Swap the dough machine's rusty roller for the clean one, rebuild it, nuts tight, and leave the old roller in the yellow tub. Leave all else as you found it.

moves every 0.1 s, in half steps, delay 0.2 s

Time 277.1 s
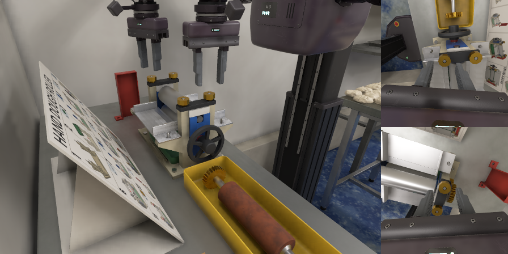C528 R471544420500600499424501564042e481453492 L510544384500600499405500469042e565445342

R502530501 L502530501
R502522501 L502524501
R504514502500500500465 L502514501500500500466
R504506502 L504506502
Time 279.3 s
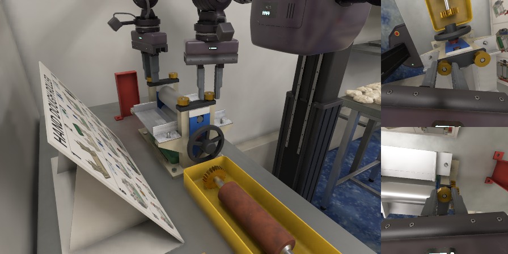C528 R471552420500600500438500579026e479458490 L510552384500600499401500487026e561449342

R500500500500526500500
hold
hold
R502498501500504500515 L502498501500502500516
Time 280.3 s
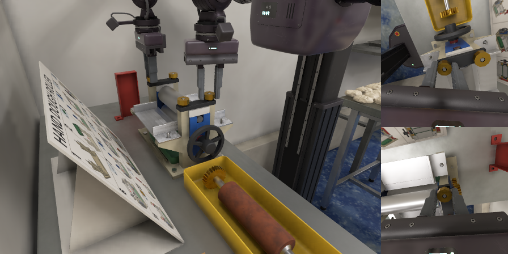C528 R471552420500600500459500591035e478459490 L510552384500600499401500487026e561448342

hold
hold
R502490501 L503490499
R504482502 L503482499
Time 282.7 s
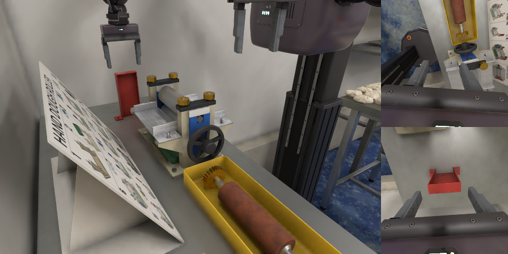C528 R443550457500600500413500452089e483458516 L530523370500600500401500485060e596441334

R502506501
R503518499
R503528499e486526493
R502532501e485532495
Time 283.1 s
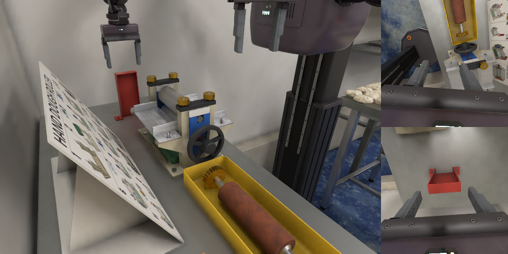C528 R442551457500600499412500452089e483458516 L530523370500600500401500485060e596441334

R502534501
R503532499500500500500
R503526499e490522493
R504516502e491522496
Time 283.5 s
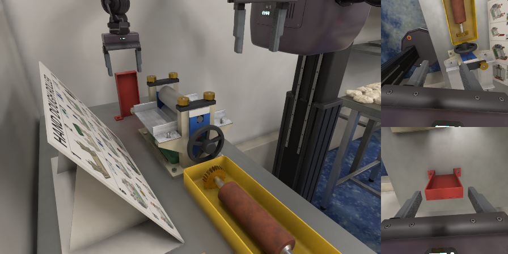C528 R442558457500600500412500452089e481463516 L530523370500600500401500485060e596441334

R504508502500500500478e493518497
R502504501e495508496
hold
hold
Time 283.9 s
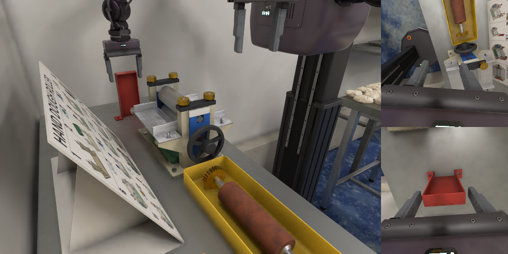C528 R442562457500600500412500452089e480467516 L530523370500600500401500485060e596441334

hold
R503498499500500500492
hold
hold
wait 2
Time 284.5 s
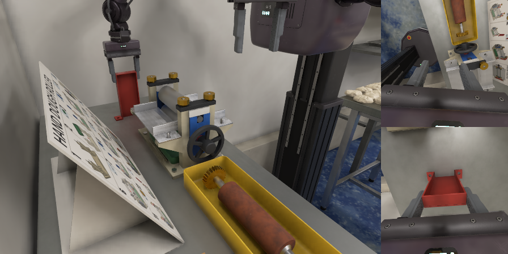C528 R442563457500600500412500452072e480467516 L530523370500600500401500485060e596441334

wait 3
R504482500
R505468498
R512454493
R524446487
R543446474
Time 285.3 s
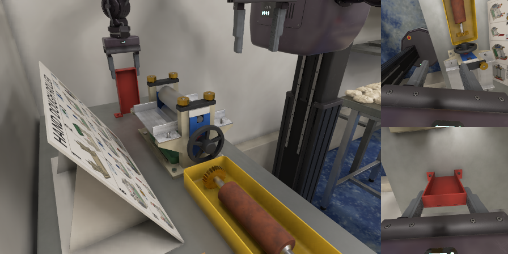C528 R443559456501600500412500452072e480466516 L530523370501600500401501485060e596441334

R563452461
R572456454e503472479
R573460453e508458473
R573466453500500500500e508462468
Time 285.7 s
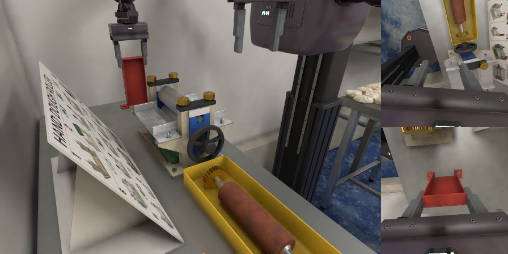C528 R453548450500600500412500452072e482462516 L530523370500600500401500485060e596441334

R568472459e503476470
R552490469e497490474
R535508477
R527522475
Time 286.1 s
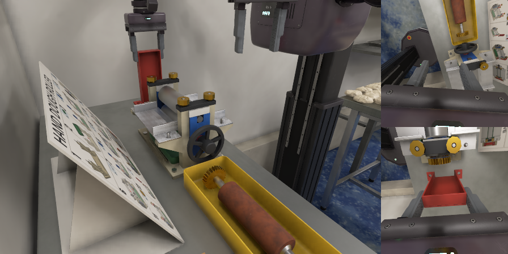C528 R468541440500600500412500452072e483455511 L531523370500600500401500485060e596441334

R521528470
R517532473
R514532480
R510528489
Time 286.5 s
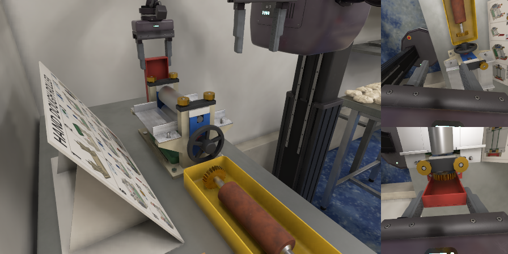C528 R473547434500600500412500452072e481456506 L530523370500600500401500485060e595441334

R506520496
R502510501
hold
hold
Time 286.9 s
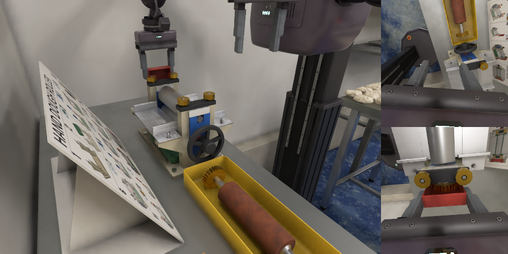C528 R474553431500600500412500452072e479459502 L530523370500600500401500485060e596441334

hold
R504498500
R504498500500502500500
R504500497
R504500497
R504502497
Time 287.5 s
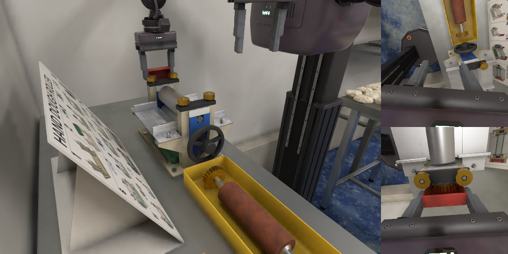C528 R474553431500600500412500452072e479459501 L530523370500600500401500485060e596441334

R504506500
R504508502
R502506501
R502506501
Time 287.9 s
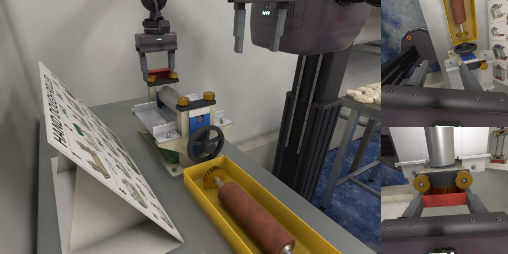C528 R475554431500600500412500453072e479459500 L530523370500600500401500485060e596441334

R501508503
R502508501e500500491
R502506501
R504506502
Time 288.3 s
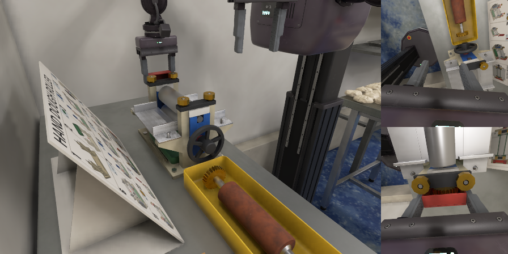C528 R475556431500600500412500453072e478460500 L530523370500600500401500485060e596441334

R504506502
R502508501
R502508501
R502506501
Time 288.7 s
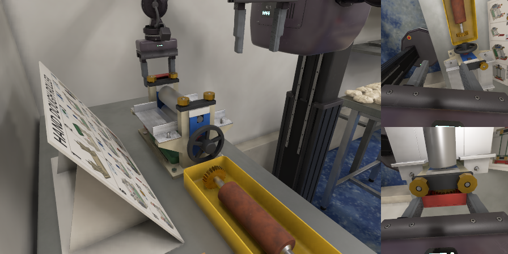C528 R475558431500600500412500453072e478461500 L530523370500600500401500485060e596441334

hold
R502500501
hold
hold
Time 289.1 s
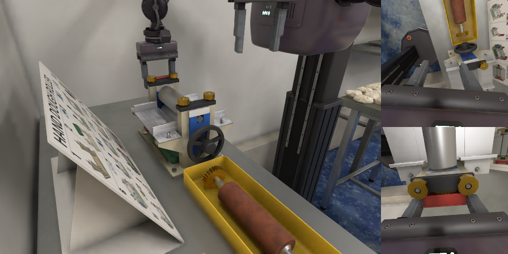C528 R475560431500600500412500453072e478461499 L531523370500600500401500485060e596441334

R502500501500500500517
hold
hold
hold
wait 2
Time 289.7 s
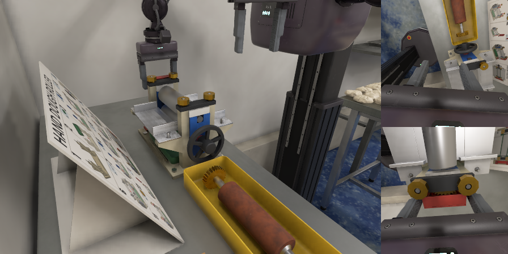C528 R475560431500600500412500453089e478461499 L530523370500600500401500485060e595441334

hold
hold
hold
hold
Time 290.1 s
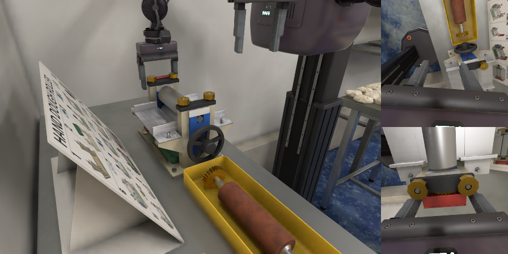C528 R475560431500600500412500453089e478461499 L530523370500600500401500485060e596441334

R501498503
hold
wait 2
R502488501
R502476501
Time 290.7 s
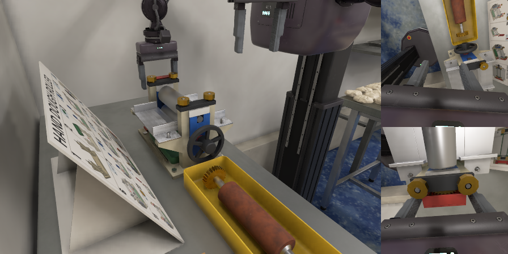C528 R475560431500600500412500453089e478461499 L530523370500600500401500485060e596441334

R502466501
R502460501
R501452503
R505446504e514474507
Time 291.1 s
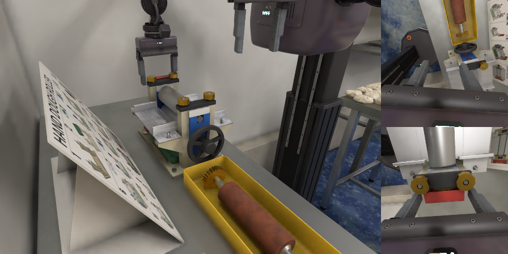C528 R475555431500600500412500453089e478460500 L530523370500600500401500485060e596441334

R508438515e521464516
R514430531e531456532
R525430551e538460551
R533434566e546464566
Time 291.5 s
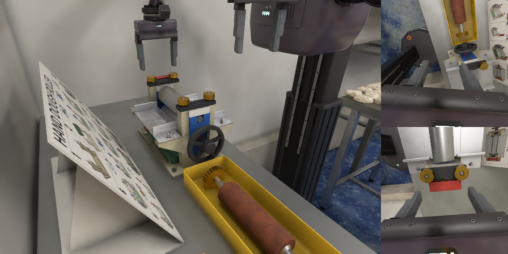C528 R475544432500600500412500453089e482454504 L530523370500600500401500485060e596441334

R535440572e545476570
R532448568e537494566
R526460552e527504550
R519472535e519504531
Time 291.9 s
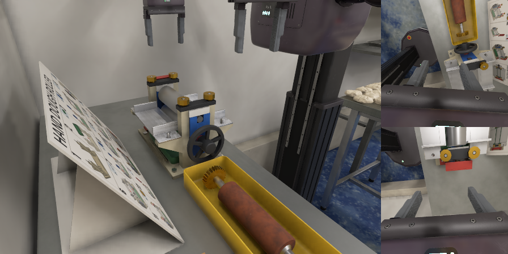C528 R481529445500600500412500453089e492446518 L531523370500600500401500485060e596441334

R509486518
hold
hold
hold
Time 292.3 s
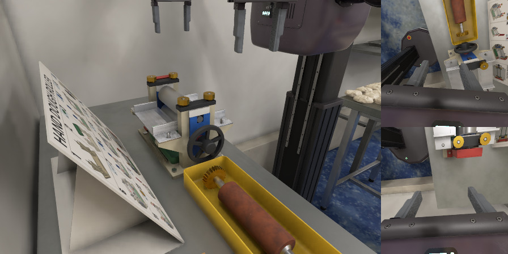C528 R485523453500600500412500453089e497447527 L530523370500600500401500485060e595441334

hold
hold
hold
hold
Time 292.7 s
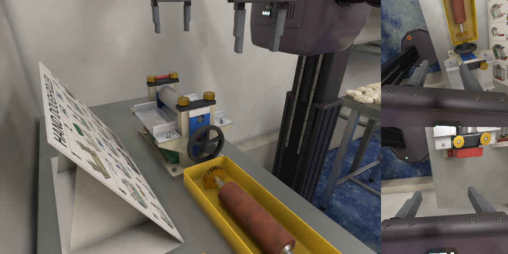C528 R485523453500600500412500453089e496447527 L530523370500600500401500485060e595441334

hold
hold
hold
hold
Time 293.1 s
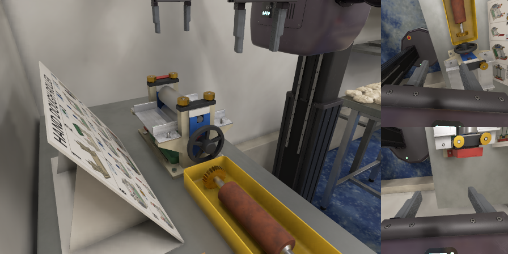C528 R485523453500600500412500453089e496447527 L530523370500600500401500485060e595441334

hold
hold
hold
hold
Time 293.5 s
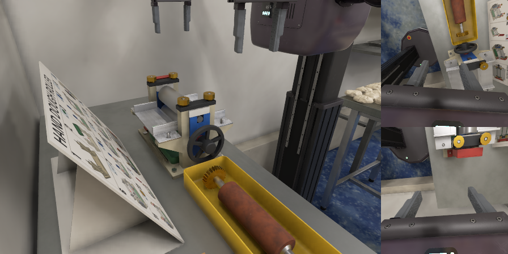C528 R485523453500600500412500453089e496447527 L530523370500600500401500485060e595441334

done
